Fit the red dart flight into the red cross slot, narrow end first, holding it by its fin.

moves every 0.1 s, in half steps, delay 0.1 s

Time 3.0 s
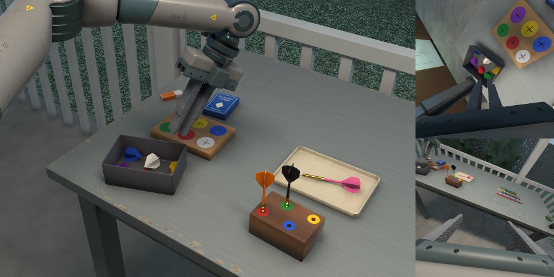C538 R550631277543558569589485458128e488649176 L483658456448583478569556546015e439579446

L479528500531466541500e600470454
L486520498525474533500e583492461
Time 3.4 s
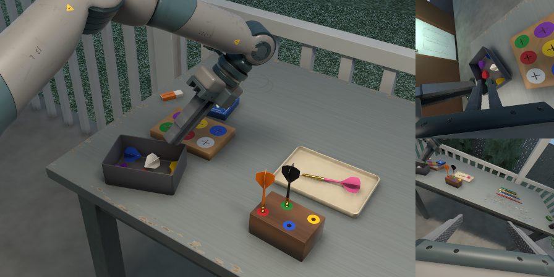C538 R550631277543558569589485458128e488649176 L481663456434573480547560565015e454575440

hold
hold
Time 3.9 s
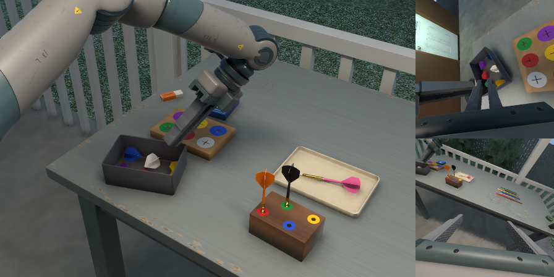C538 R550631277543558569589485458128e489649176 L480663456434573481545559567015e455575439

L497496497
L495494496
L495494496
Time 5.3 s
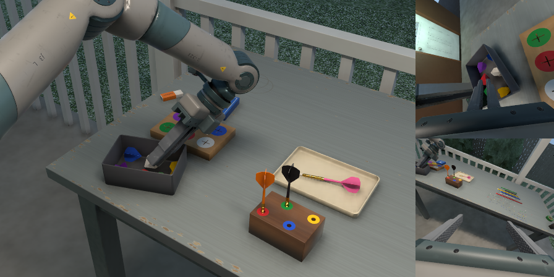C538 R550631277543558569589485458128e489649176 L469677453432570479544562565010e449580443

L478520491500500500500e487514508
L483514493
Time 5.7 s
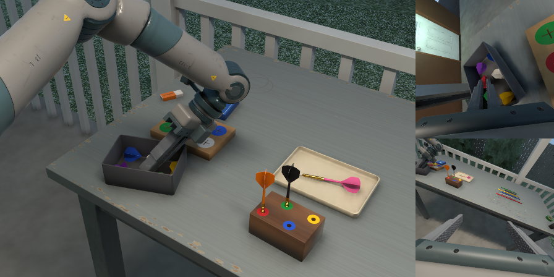C538 R550631277543558569589485458128e488649176 L466680452432570479544562565010e447581444

hold
L497496497500500500490
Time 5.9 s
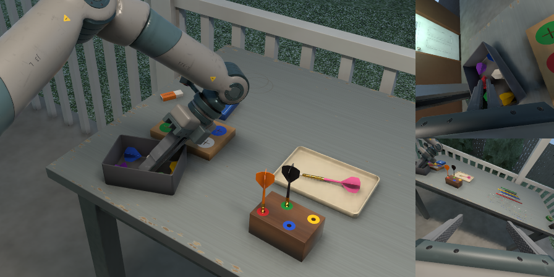C538 R550631277543558569589485458128e488649176 L466680452432570479544562565010e446581444

hold
hold
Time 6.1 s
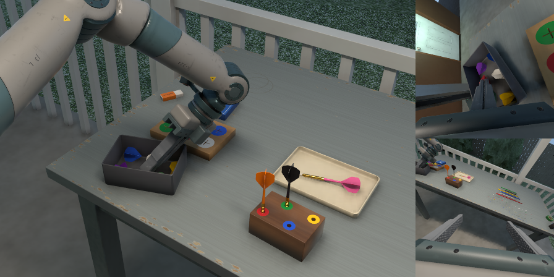C538 R550631277543558569589485458128e488649176 L466680452432570479544562565000e446581444

hold
hold
L498488499
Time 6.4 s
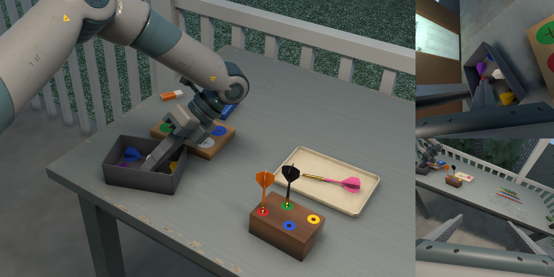C538 R550631277543558569589485458128e488649176 L466680452432570478544562565000e446581444

L496476499
L498454499
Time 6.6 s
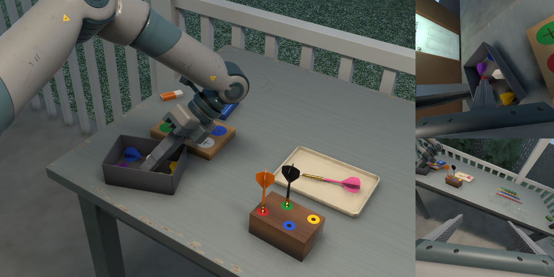C538 R550631277543558569589485458128e488649176 L466679452432570479544562565000e446581444

L497436497
L497420497
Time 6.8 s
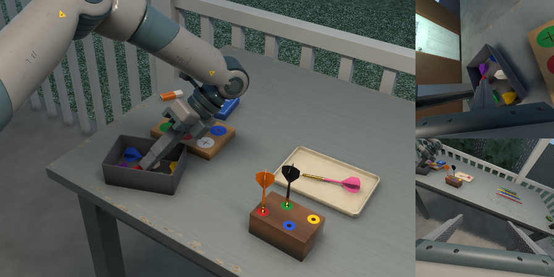C538 R550631277543558569589485458128e488649176 L466674452432570479544562565000e444578445

L497414497e486452491
L498424499e501448484
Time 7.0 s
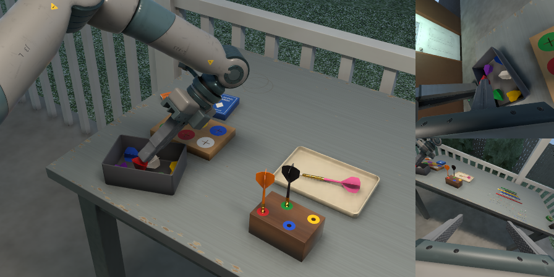C538 R550631277543558570589485458128e488649176 L466667452433571479544562565000e441574444

L498440499e505456483
L496462499e508474488
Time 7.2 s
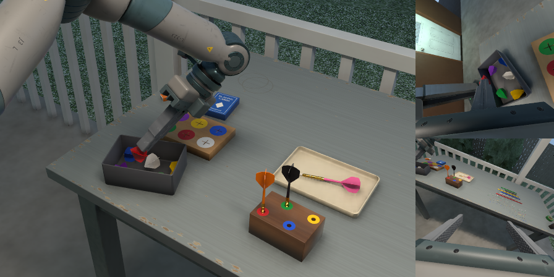C538 R550631277543558569589485458128e488649176 L466661452433571479544562565000e441570443

hold
hold
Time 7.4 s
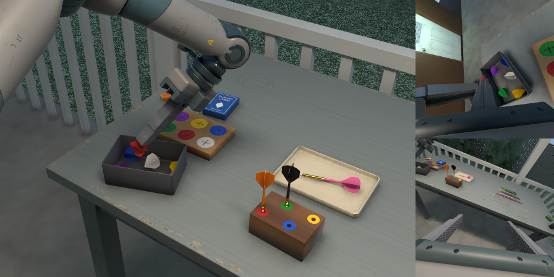C538 R550631277543558569589485458128e488649176 L466659452432570479544562565000e441568442

hold
L499498497
hold
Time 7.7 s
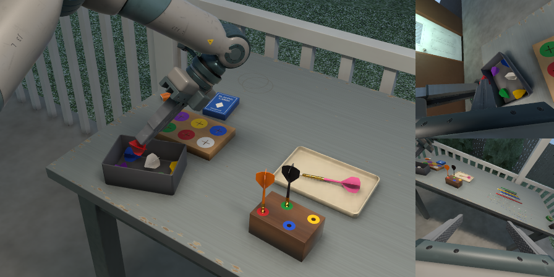C538 R550631277543558569589485458128e489649176 L466659452432570479544562565000e441568442

L500496500498496493500
L502494507494494486500
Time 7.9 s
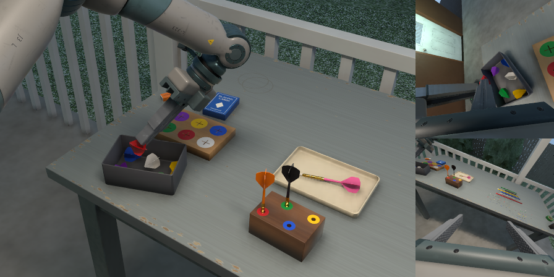C538 R550631277543558569589485458128e488649176 L466659452433571478544562565000e441568443

L506492514491490476500
L509492519489488469500
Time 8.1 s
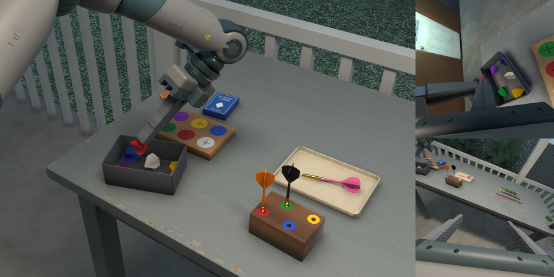C538 R550631277543558569589485458128e488649176 L466659454438574475546561565000e437569444

L511490524487486462500
L514492528485484460500
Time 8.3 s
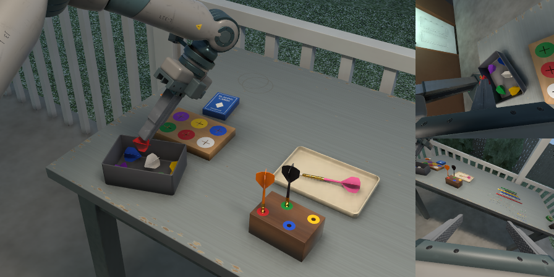C538 R550631277543558570589485458128e488649176 L468658456447579469550558564000e430570446

L515492532486484458500
L518494535486484458500
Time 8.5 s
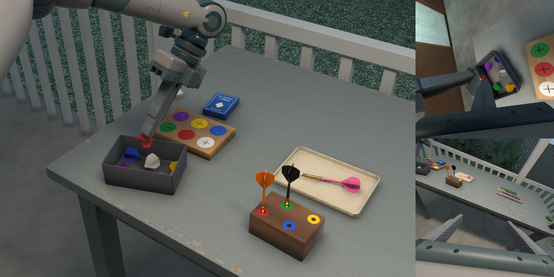C538 R550631277543558570589485458128e488649176 L469658459460584463554554564000e424572448

L518494537488484458500
L520496538488484458500
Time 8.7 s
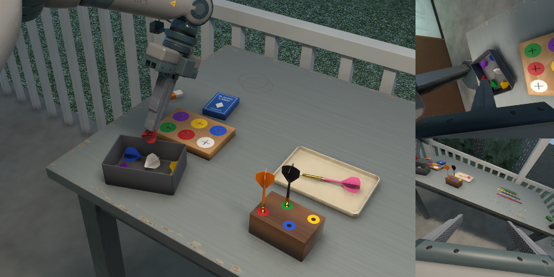C538 R550631277543558570589485458128e488649176 L471657462473586458557550565000e419574449

L520496538488484457500
L519498539488484457500
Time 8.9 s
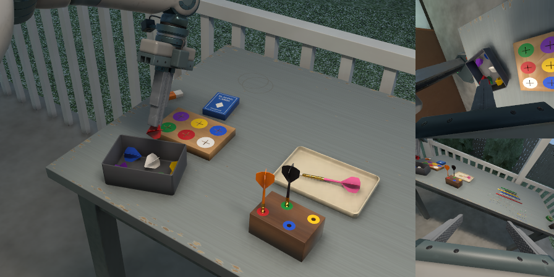C538 R550631277543558570589485458128e488649176 L473657465486587453560545566000e415575450

L519500539489484455500
L521504540491484455500
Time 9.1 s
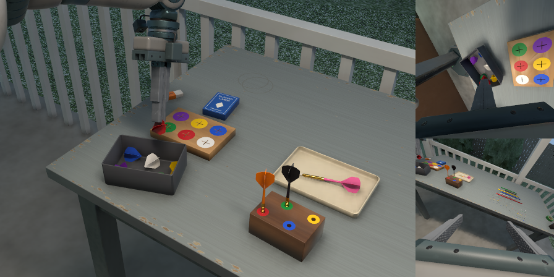C538 R550631277543558570589485458128e488649176 L475657469500587450563539567000e411577450

L521504540491484455500
L521506540491484455500
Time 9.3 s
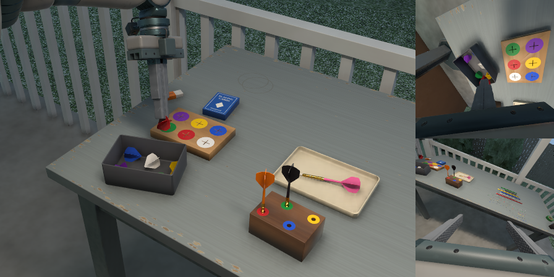C538 R550631277543558570589485458128e488649176 L477658473514584448564532569000e408578451

L519508539491484455500
L520512538491482455500
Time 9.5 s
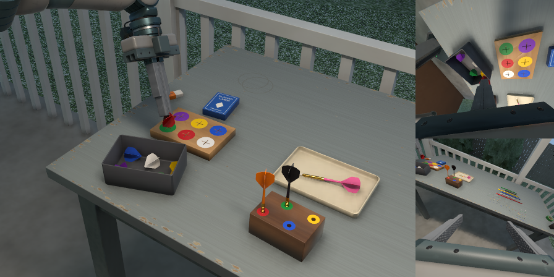C538 R550631277543558570589485458128e488649176 L479659476528580446565526572000e406581451

L518514535493482456500
L517514533493482456500
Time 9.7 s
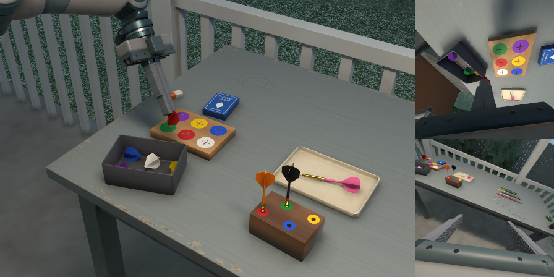C538 R550631277543558569589485458128e488649176 L480660480541573446564519574000e404583452

L515516532495482456500
L514520529495482456500
